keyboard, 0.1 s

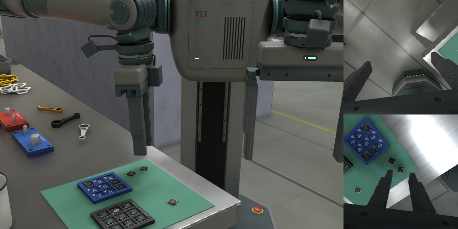R -55 321 706, 6 100 -1, 18 0 98, 35. L 190 260 548, 0 100 0, -100 0 6, 128. Camera 377, 0 34 94, 100 0 0

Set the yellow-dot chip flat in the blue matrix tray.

R> f9 e1 x10
